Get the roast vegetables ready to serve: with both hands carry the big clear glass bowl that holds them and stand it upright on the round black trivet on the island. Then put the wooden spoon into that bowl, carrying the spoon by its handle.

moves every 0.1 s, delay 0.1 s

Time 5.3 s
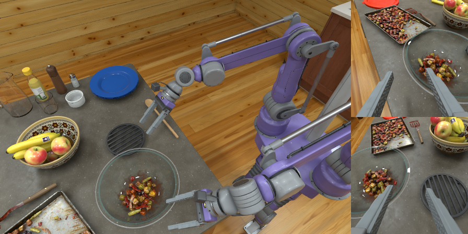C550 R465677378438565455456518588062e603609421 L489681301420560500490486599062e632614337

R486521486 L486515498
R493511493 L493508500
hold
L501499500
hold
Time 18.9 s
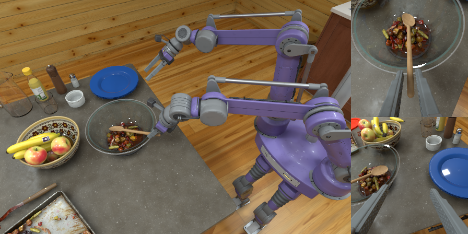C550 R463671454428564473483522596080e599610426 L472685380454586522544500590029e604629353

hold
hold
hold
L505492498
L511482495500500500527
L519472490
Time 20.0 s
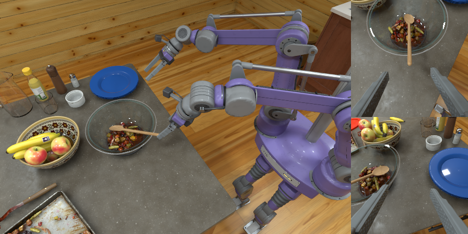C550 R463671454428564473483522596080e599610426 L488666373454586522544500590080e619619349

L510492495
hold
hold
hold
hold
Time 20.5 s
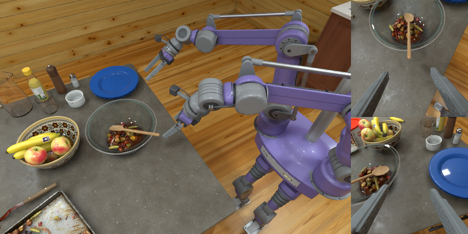C550 R463671454428564473483522596080e599610426 L492663371454586522544500590080e624616348

hold
hold
hold
hold
hold
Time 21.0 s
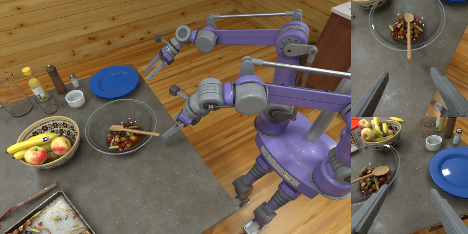C550 R463671454428564473483522596080e599610426 L492663371454586522544500590080e624616348

hold
hold
hold
hold
hold
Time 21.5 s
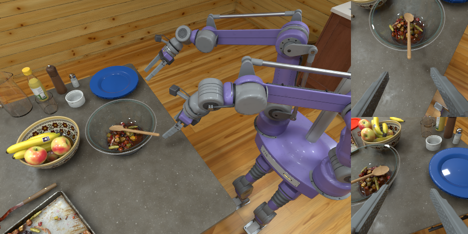C550 R463671454428564473483522596080e599610426 L492663371454586522544500590080e624616348

done
